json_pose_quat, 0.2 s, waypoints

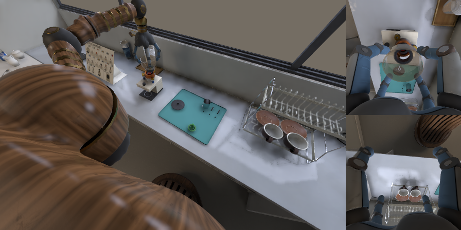R 364 -468 1303, 0 0 -100, 61 79 0, 195, tips 0 -110 179, 109 0 179, 0 109 179, -109 0 179. L 653 656 1189, 0 -1 -100, 64 77 -1, 106, tips 0 62 179, 63 0 179, 0 -63 179, -63 0 178. Base. Camera 93 42 1647, 47 33 -82, 57 -82 0
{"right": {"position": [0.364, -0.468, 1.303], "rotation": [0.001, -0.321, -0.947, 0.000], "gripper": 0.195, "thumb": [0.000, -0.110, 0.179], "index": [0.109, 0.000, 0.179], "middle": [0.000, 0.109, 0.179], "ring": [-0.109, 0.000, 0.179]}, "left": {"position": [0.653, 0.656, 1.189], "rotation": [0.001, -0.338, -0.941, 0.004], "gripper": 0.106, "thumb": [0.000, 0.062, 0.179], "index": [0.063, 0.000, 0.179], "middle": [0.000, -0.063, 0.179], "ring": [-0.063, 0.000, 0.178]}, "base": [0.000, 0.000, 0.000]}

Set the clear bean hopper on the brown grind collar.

{"right": {"position": [0.365, -0.468, 1.303]}, "left": {"position": [0.651, 0.668, 1.178], "rotation": [0.002, -0.337, -0.941, 0.001], "gripper": 0.091, "thumb": [0.000, 0.049, 0.176], "index": [0.044, 0.000, 0.175], "middle": [0.000, -0.044, 0.175], "ring": [-0.045, 0.000, 0.175]}}
